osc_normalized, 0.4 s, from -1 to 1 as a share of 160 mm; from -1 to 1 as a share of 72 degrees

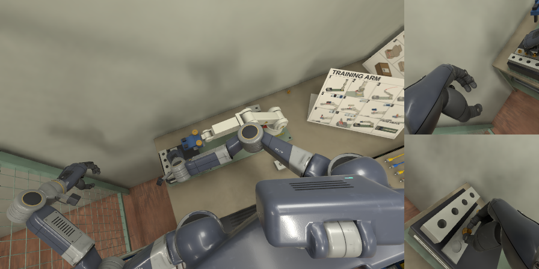R 431 276 104, 1 -3 -100, 96 26 0, 3, tips 16 34 124, 16 58 125, 7 45 63, -10 43 56, -22 42 51. L 404 560 360, 0 -1 -100, -91 42 0, 34, tips 15 -22 124, 24 -71 125, 6 -71 125, -10 -40 66, -21 -39 60. Base. Camera 96 128 1065, 41 -2 -91, -33 -94 -13

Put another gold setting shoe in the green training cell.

[0.000, 0.000, 0.000, 0.000, 0.000, 0.000, 0.89, -0.007, -0.089, 0.022, -0.012, 0.078, 0.021, 0.000, 0.000, 0.000, 0.000, 0.000, 0.000, 0.000, 0.000, 0.000, 0.000, 0.000, 0.000, 0.000, 0.000, 0.000, 0.29, 0.000, 0.000, 0.000, 0.000, 0.000, 0.000, 0.000, 0.000, 0.000, 0.000, 0.000, 0.000, 0.000, 0.000, 0.000, 0.000, 0.000, 0.000]
